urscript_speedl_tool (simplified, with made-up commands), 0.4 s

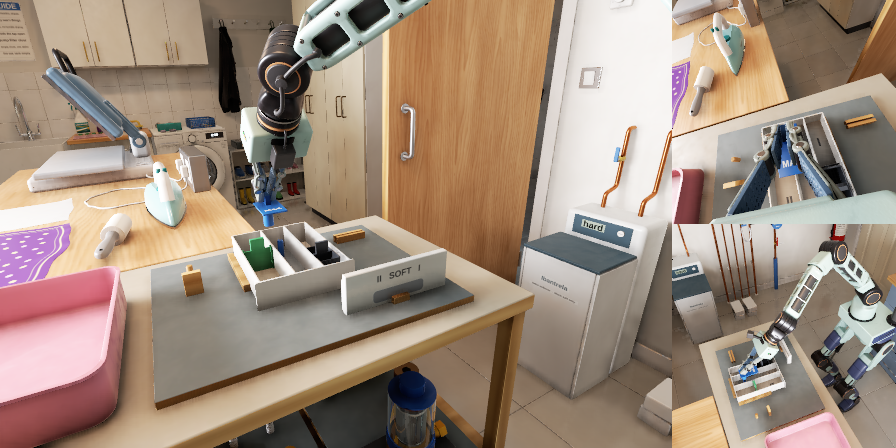R -139 186 689, -28 75 59, 90 0 43, 9. Base. Camera 348, -1 35 94, 100 4 0

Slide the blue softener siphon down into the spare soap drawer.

speedl(in_tool([-0.025, 0.040, 0.029, 0.00, 0.00, 0.00]), a=5)
rq_move(254)
set_base([0.000, 0.000, 0.000])
